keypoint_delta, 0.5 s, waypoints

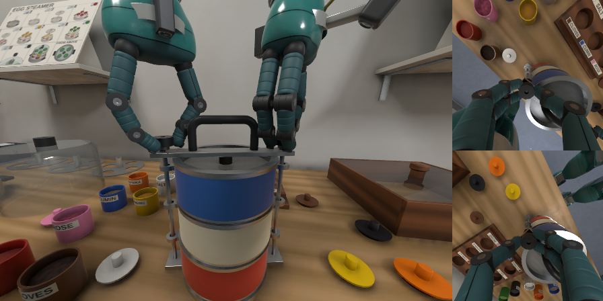R 77 30 197, 0 100 -1, -62 0 -78, 16, tips 0 -17 145, 12 16 147, -12 15 146. L -78 30 189, -1 100 0, 80 1 60, 16, tips 0 17 145, 12 -16 146, -12 -16 146. Base. Head 9 14. Camera 230, 0 25 97, 100 0 0

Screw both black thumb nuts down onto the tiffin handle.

R498500500492499513511499487t500496501i500504500m500504500 L499500501497499510503499486t500504500i500498500m500497500 E500500
